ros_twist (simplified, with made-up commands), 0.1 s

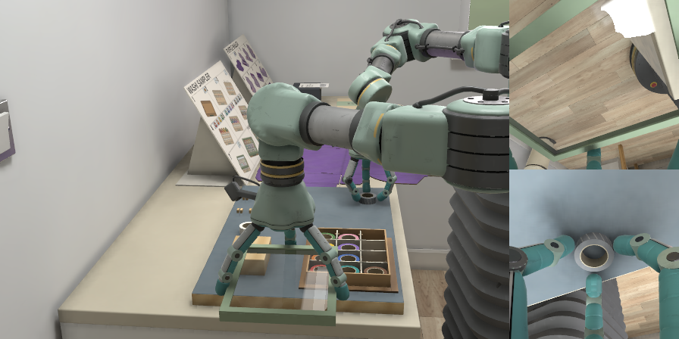R 346 -289 46, 0 0 -100, -87 -49 0, 44, tips 0 -30 146, 26 15 146, -27 15 146. L 537 278 135, 0 0 -100, -10 -100 0, 142, tips 0 93 139, 82 -47 138, -82 -47 139. Base. Camera 529 1103 578, 5 -95 -32, -100 -4 -4

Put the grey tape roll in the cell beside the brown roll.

right_twist: {linear: {x: -0.004, y: -0.002, z: -0.007}, angular: {x: 0.00, y: 0.00, z: 0.00}}
right_gripper: {position: 0.035}
right_thumb: {thumb_x: 0.000, thumb_y: 0.000, thumb_z: 0.000}
right_index: {index_x: 0.000, index_y: 0.000, index_z: 0.000}
right_middle: {middle_x: 0.000, middle_y: 0.000, middle_z: 0.000}
left_twist: {linear: {x: 0.000, y: 0.000, z: 0.000}, angular: {x: 0.00, y: 0.00, z: 0.00}}
left_gripper: {position: 0.142}
left_thumb: {thumb_x: 0.000, thumb_y: 0.000, thumb_z: 0.000}
left_index: {index_x: 0.000, index_y: 0.000, index_z: 0.000}
left_middle: {middle_x: 0.000, middle_y: 0.000, middle_z: 0.000}
cmd_vel: {linear: {x: 0.000, y: 0.000}, angular: {z: 0.00}}
